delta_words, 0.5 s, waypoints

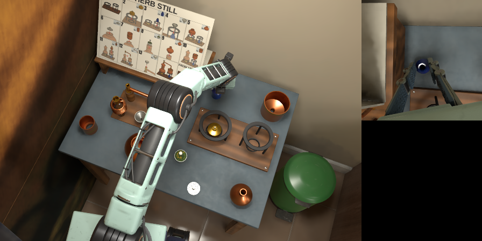R 149 1338 667, 2 96 29, 100 0 -7, 33. Base. Camera 1416, 0 93 36, 100 0 0

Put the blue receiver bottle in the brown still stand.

R right 0 tipaway 0 close 33 B501500500
